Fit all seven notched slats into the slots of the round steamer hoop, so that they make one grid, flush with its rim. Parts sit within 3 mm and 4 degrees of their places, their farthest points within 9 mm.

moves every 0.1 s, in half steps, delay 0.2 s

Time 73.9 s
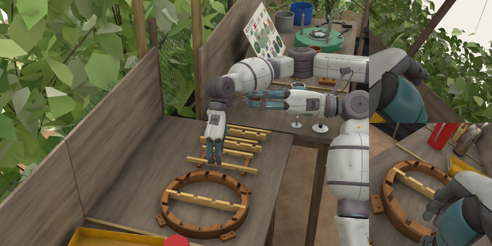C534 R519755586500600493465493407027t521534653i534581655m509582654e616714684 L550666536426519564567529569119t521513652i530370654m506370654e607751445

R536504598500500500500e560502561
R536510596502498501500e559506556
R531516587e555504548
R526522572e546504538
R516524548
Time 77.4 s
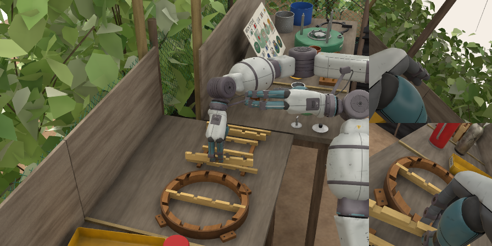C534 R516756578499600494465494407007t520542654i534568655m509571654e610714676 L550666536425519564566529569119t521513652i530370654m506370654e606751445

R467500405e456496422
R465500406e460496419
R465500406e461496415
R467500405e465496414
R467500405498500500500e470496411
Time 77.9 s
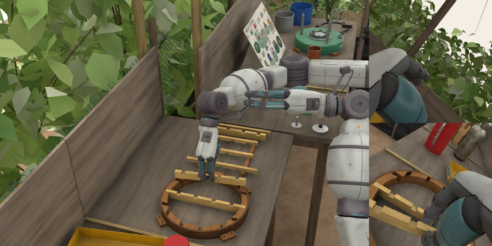C534 R507756552499600494465494407007t520542654i534568655m509571654e598713654 L550666536425519564566529569119t521513652i530370654m506370654e607751445

R466504410e473496408
R470508421
R476512434
R483514457499502502500
R492516477
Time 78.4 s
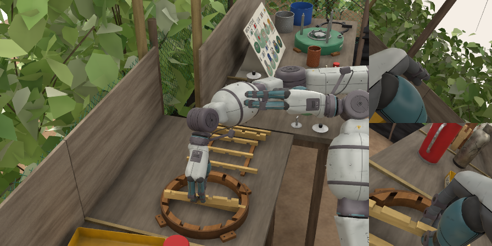C534 R499758530500600493465494407007t520542654i534568655m509571654e591712630 L550666536425519564566529569119t521513652i530370654m506370654e606751445

R496512493
hold
hold
hold
R500500500502506500500
R500502500504512499500t504514496
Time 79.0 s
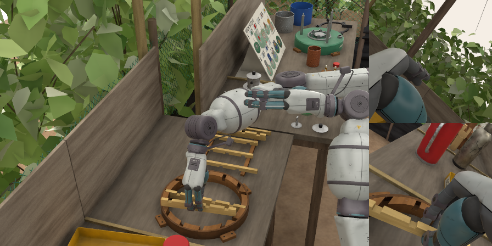C534 R497760526499600493464493407007t520542654i534568655m509571654e591714627 L550666536425519564566529569119t521513652i530370654m506370654e607751445

R500502500504514499500
R500502502504512501500
hold
hold
hold
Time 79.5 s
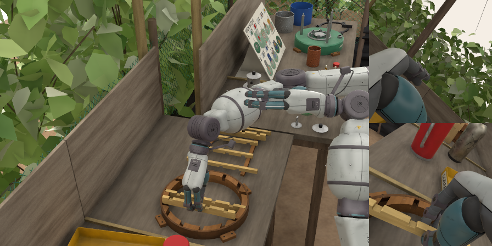C534 R497761527498600496456496411007t521542654i534568655m509571654e591712628 L550666536425519564566529569119t521513652i530370654m506370654e607751445

R500502498500500498500
R500502498499498496500
hold
R500502500
R500506500502498500500
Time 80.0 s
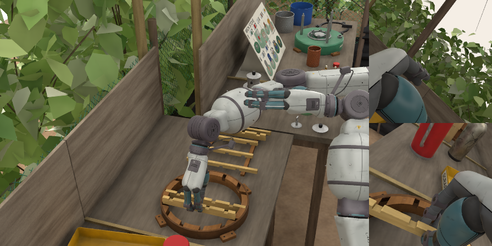C534 R497761526500600496456496410007t521542654i534568655m509571654e591712627 L550666536425519564566529569119t521513652i530370654m506370654e607751445

R500508500
R500510500500500500500
R500510500e501500504
R500506502
hold
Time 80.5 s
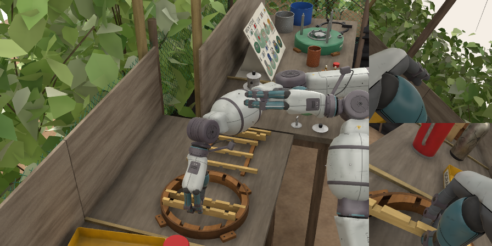C534 R497763526500600496457497410007t521542654i534568655m509571654e591713626 L550666536425519564566529569119t521513652i530370654m506370654e607751445

hold
R498512500t503517495i498491497m499494498
R498520500t504520494i498489497m499492497
R498526500t504520493i498489496
R498530500
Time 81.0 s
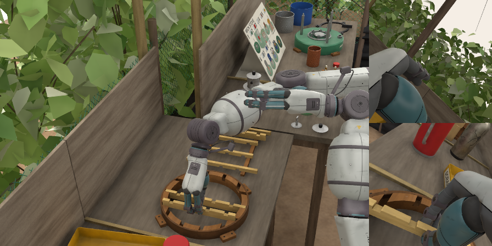C534 R497765527500600496457497410006t521543653i534568656m509571654e591714626 L550666536425519564566529569119t521513652i530370654m506370654e607751445

R500528500
R500522500
R500518500
R498514500
hold
